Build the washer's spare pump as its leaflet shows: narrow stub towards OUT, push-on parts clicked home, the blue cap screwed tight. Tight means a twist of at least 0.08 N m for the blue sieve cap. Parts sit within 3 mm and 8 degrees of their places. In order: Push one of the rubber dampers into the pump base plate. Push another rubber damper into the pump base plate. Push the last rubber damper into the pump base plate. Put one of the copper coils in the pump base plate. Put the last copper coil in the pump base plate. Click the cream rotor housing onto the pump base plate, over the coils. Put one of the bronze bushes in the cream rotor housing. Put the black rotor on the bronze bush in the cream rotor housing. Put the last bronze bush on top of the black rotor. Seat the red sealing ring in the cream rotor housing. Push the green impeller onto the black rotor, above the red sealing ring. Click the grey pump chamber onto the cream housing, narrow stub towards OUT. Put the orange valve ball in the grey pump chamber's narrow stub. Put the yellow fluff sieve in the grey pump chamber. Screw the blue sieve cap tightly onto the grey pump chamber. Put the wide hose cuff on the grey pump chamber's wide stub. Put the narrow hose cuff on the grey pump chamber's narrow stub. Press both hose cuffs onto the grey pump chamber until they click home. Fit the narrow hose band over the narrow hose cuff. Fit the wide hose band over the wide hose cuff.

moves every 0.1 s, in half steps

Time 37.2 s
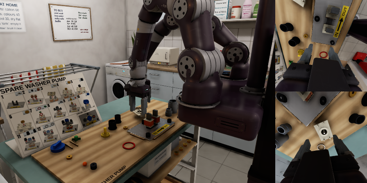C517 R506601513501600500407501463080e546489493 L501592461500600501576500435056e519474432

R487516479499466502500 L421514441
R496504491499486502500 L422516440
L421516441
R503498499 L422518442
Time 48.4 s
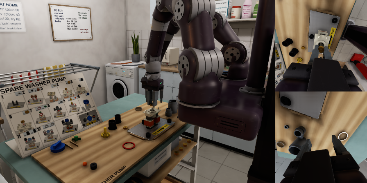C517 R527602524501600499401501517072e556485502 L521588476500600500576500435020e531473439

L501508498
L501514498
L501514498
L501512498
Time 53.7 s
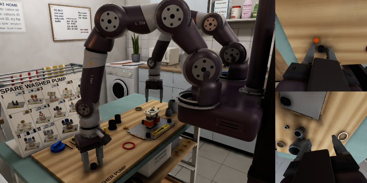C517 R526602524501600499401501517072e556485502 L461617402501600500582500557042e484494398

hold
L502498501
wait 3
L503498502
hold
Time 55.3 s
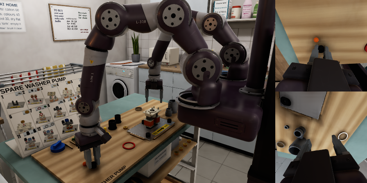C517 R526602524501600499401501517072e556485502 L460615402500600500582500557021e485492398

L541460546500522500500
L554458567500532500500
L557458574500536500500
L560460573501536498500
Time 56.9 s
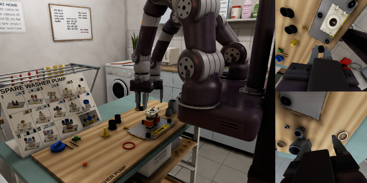C517 R527602524501600499401501517072e556485502 L508585461499600499591501458021e526468428

L556500571502536497500
L552512566502532497500
L544514552503526499500
L530510533503518499500
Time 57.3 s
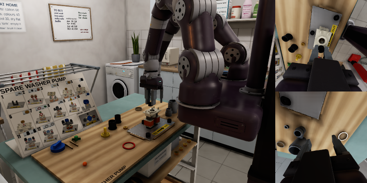C517 R527602524501600499401501517072e556485502 L519586475499600499578500438021e531472437

L513504514
L503500502
hold
hold
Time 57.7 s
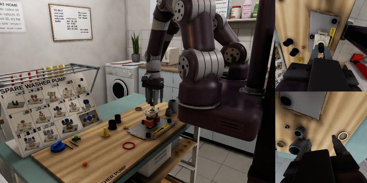C517 R527602524501600499401501517072e556485502 L521587477500600500576500435021e532473438

hold
hold
L499498497
hold
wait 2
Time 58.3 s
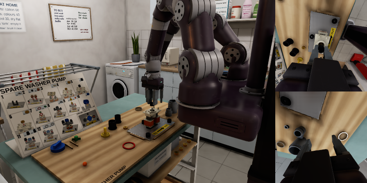C517 R527602524501600499401501517072e556485502 L521587477500600500576500435021e532473438

L501508498
L502514497
L502514497
L501514498
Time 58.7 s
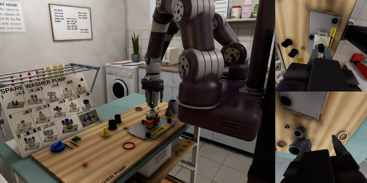C517 R527602524501600499401501517072e556485502 L521590477500600500576500435021e531474439

L499518497
L501524498
L501520498
L501508498
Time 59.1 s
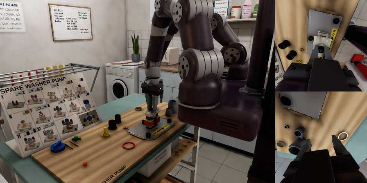C517 R527602524501600499401501517072e556485502 L521594477500600500576500435021e530477442

hold
hold
R501498498500500500470 L501500498500500500540
L501500498500500500540
L501498498500500500540
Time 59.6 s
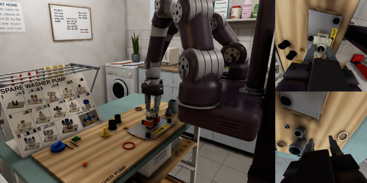C517 R527602524501600499401501517042e556485502 L521595477500600500576500435057e530478442

L501498498500500500513
hold
hold
L498492495
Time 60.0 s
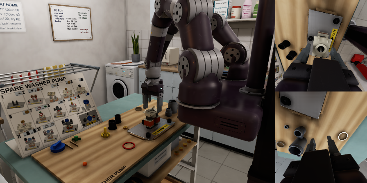C517 R527602524501600499401501517042e556485502 L521595477500600500576500435070e530478442

L485466473
R497498494502498501500 L468442450
R480498470502486501500 L454456431
R461498448500474500500 L446486417
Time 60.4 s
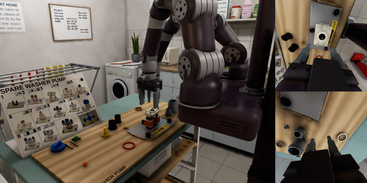C517 R525602522500600499401500512042e555485500 L514586468500600500576500435070e528470432

R451498440500468500500 L442512412
R451498440500468500500 L441526414
R453500441500468500500 L443532417
R454502439499466502500 L446536417
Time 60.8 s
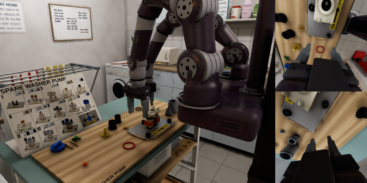C517 R514602509501600500401501488042e548486492 L501591450501600500576499435070e519471425

R454504439499466502500 L446538417
R453504441499468502500 L449540419
R451506440499468502500 L456534432
R454510439500468500500 L468526447
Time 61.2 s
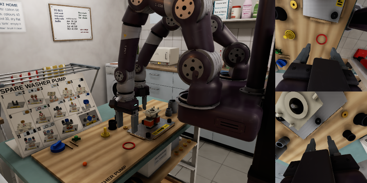C517 R503604496501600500407501463042e542490483 L490599434501600500576499435070e507476419

R456512440500466500500 L483514470
R455516442499466502500
R455522442499468502500
R454524444499470502500
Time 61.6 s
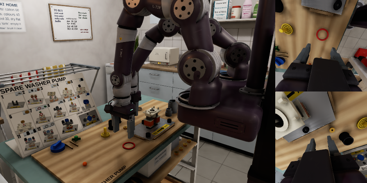C517 R493608483502600500419502441042e536497475 L487601430501600500576500435070e505477417

R460522452499472502500
R471518463499478502500
R486510480
hold
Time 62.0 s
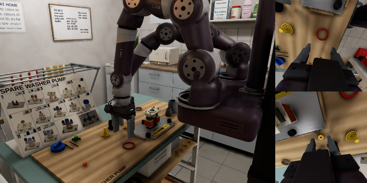C517 R486612475502600500429501429042e533503470 L487602430501600500576500435070e505477417

R502498501499500502500
hold
hold
hold
hold
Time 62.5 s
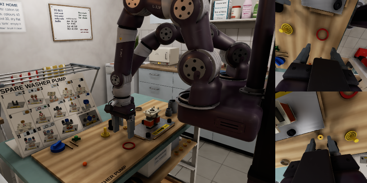C517 R486612475501600500429501429042e533503470 L487601430501600500576499435070e505477417

R504498500
hold
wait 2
R503518502
R503536502
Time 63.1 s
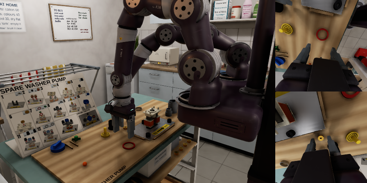C517 R486615475501600500429501429042e533505470 L487601430500600500576500435070e505477417

R503532502
R502518501
L504498500
hold
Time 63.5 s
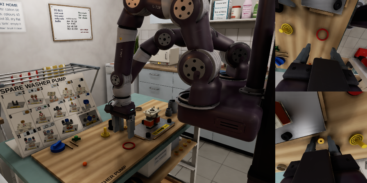C517 R486619475501600500429501429042e532509470 L487601430500600500576500435070e505477418

hold
hold
R503498499500500500472
hold
hold
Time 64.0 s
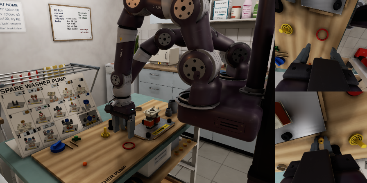C517 R486619475501600500429501429020e532509470 L487601430500600500576499435070e505477418

hold
R503496502
R503484502499500502494
R506468501499504502500
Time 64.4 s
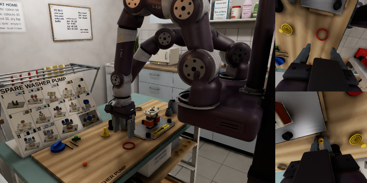C517 R486618475501600500429500429020e532507470 L487602430501600500576499435070e505477418

R522440501500522500500
R538416501499544497500
R547406501499554497500
R550406501499556497500
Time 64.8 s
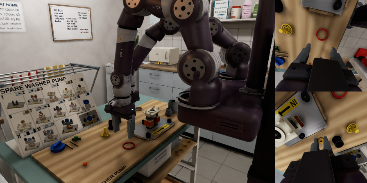C517 R492601476500600500413500452020e538491470 L487602430501600500576499435070e505477418

R552412502499560497500
R554424503499566497500
R560452504499572497500e540444502
R565480502499578497500e530458503 Le506502497
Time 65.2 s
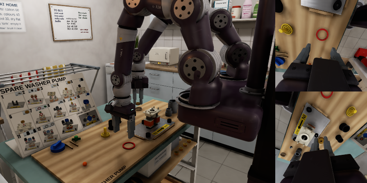C517 R504586476500600499400500499020e549475470 L487601430501600500576499435070e504477418

R567502503501580498500
R565512502501578498500
R556512502500566500500
R543510501500552500500
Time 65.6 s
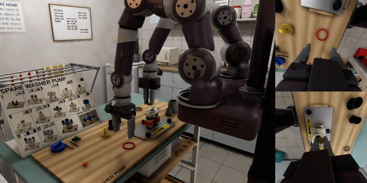C517 R517587476500600500415500553020e554471471 L487601430501600500576499435070e505478417

R525506500498528499500
R509500500498508499500
hold
hold
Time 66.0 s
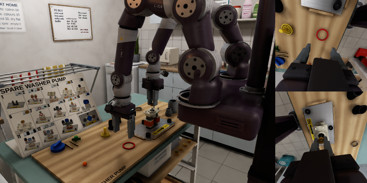C517 R520588477501600499423501564020e555470471 L487601430500600500576499435070e505478417

R501508498 L514522515
R499516497 L525544528
R500514500 L524546527
R502512501 L519536520
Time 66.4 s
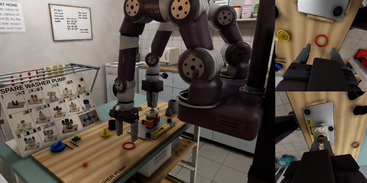C517 R519591476501600499423501564020e553472471 L491609435501600499576499435070e504484423

R503514499 L513518510
R503516499 L508504502
R503512499
R503508499
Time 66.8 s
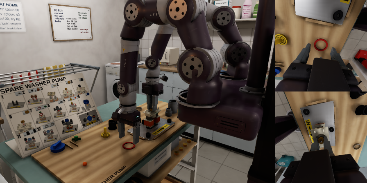C517 R520594476501600499423501564020e551475472 L492612436500600500576500435070e504486425

hold
hold
hold
R502498501502500501540
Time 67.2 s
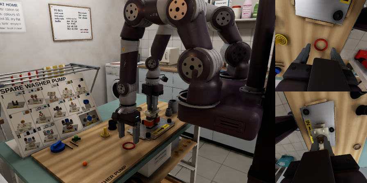C517 R520595476501600499423501564020e551475472 L492612436500600500576500435070e504486425

R502498501502500501540
R503498499500500500540
R501498498500500500525
hold
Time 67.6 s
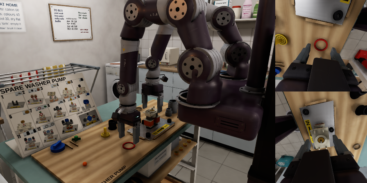C517 R519595476500600500423501564078e551475472 L492612436500600500576500435070e504486425

R503500499
R505494503 L502502501
R518472521500498500500 L501520498
R533452544 L501536498
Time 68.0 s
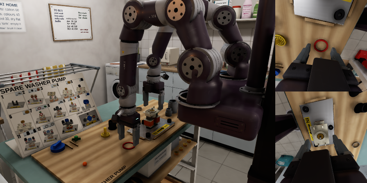C517 R522591480500600499422501563078e553473473 L492615436501600500576499435070e503488425

R544456560500496500500 L503532499
R548474569501494498500 L502518501
R551492572501494498500 L502506501
R553506573501494498500
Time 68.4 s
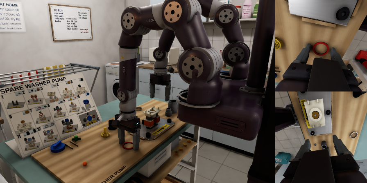C517 R532587495500600499420501560078e562467481 L492619436501600500576499435070e501493427

R554512574501494498500
R554516574503494499500
R554520574503494499500
R554522572503494499500
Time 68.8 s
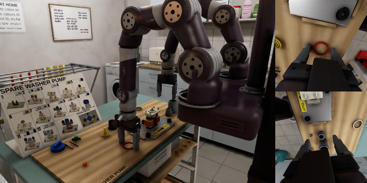C517 R543591511500600499417501556078e566469492 L492619436500600500576500435070e501492427

R551522572502494501500
R550524570501494498500
R544522560501496498500
R534516545503498499500
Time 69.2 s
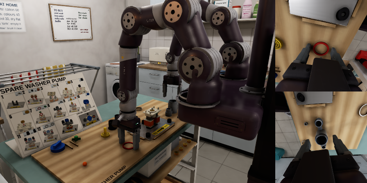C517 R553596525500600498415501553078e571473504 L492619436500600500576500435070e501492427

R521508523503498499500
R508502507
hold
hold
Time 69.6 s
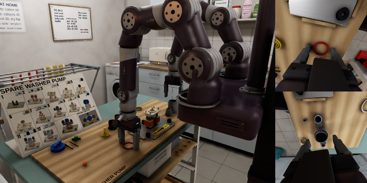C517 R555597527501600499415501553078e572475506 L492619436500600500576500435070e501492427

R501498498
hold
R501498498
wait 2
L501498498500502500460
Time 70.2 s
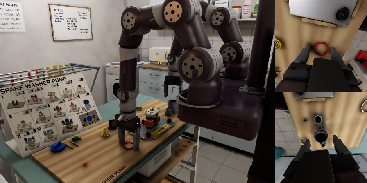C517 R555597527501600499415501553078e572475506 L492619436500600500576500435070e501492427

R501498498 L501498498500502500460
L501500498499500502473
L501500498
R501510498 L501492498
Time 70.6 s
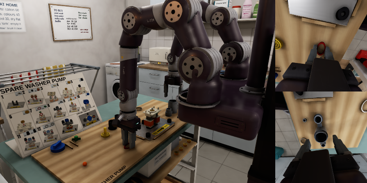C517 R555597527501600499415501553078e572475506 L492619436500600499576500435029e502493427

R501530498 L503478499
R501544498 L511458513
R502546501 L527440538
R503538499 L538428554
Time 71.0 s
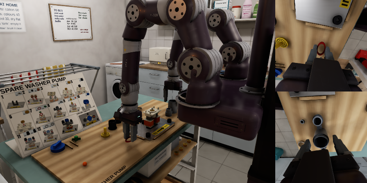C517 R555605527501600499415501553078e569482509 L495610440499600499576500435029e507485427

R503524499 L544424557501500498500
R501512498 L543424559
L542426560
L543432561
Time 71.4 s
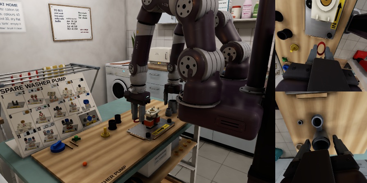C517 R555609527501600499415501553078e568485511 L504594452499600500576501435029e520473428

R501498498 L546440565
L549460571
L555490577
L553512573
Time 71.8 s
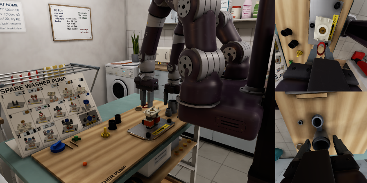C517 R555609527501600499415501553078e568485511 L513585466499600499576500435029e529470432

L543520561
L529518537
L513508514
hold
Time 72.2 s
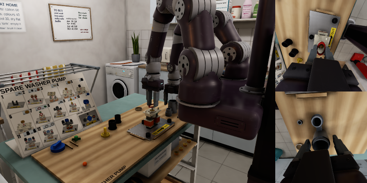C517 R555609527501600499415501553078e568485511 L521589477499600499576500435029e532474439

hold
hold
hold
hold
hold
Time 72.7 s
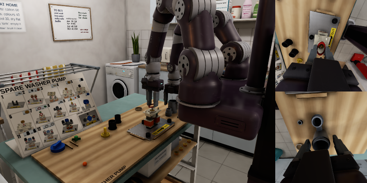C517 R555609527501600499415501553078e568485511 L521589477500600500576500435029e531474439

hold
R501498498500500500462
L499498497
hold
hold
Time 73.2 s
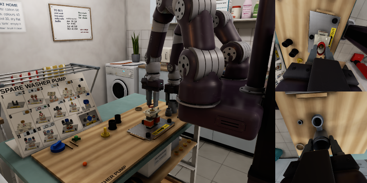C517 R555609527501600499415501553055e568485511 L521589477500600500576500435029e531474439

R499490497
R499478497
R493458484500502500500 L502502497
R476434461500504500500 L500506496
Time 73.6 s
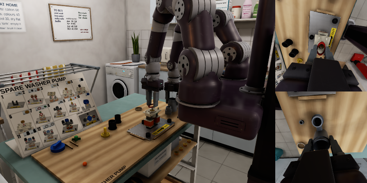C517 R554605526500600499415501553055e569481508 L521589477500600499576500435029e531474439

R465422444500504500500 L500506496
R461420439500504500500 L498504495
R469438453 L500502496
R486470476
